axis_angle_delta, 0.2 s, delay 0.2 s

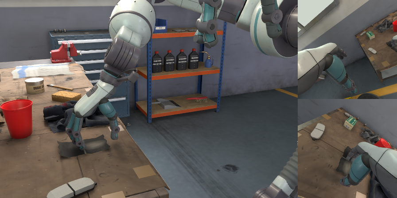R 775 -213 886, -12 2 -99, 98 -13 -12, 76, tips 22 10 153, 30 106 155, 6 106 154. L 652 187 1225, 0 0 -100, -100 0 0, 119, tips 22 14 152, 30 -130 154, 6 -130 154. Camera 985 520 1272, -43 -84 -33, -89 46 0

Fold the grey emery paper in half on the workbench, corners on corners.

right position: -0.8 0.1 -0.4; rotation: 0.13 0.99 0.04 0.2; gripper: 7.6; thumb: 0.0 0.0 0.0; index: 0.0 0.0 0.0; middle: 0.0 0.1 0.0
left position: 0.0 0.0 0.0
